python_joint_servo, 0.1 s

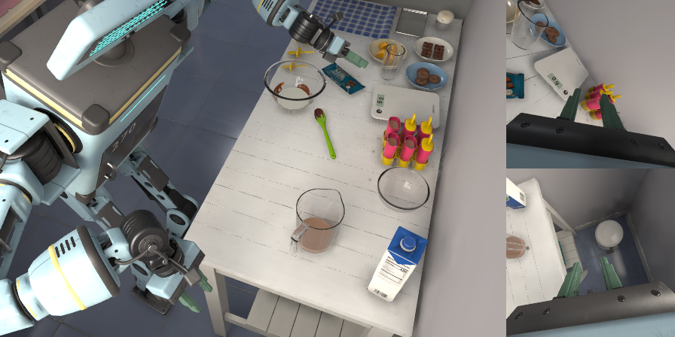R joints 120 69 -92 130 71 -78 63, 471 -294 200, 43 1 -90, 1 -100 -1, 36. L joints 109 96 -99 114 22 -31 116, 524 558 196, 88 18 -45, 45 -65 61, 36. Torso joints 420. Base. Camera 724 -535 1057, -28 54 -79, 89 46 -1
right.servo_j([2.097, 1.201, -1.612, 2.267, 1.233, -1.359, 1.097])
right.gripper.move(0.036)
left.servo_j([1.905, 1.683, -1.736, 1.993, 0.392, -0.535, 2.016])
left.gripper.move(0.036)
torso.move(0.420)
base.move(0.000, 0.000, 0.000)

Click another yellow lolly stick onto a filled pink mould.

left.servo_j([1.866, 1.843, -1.678, 2.007, 0.665, -0.436, 2.037])
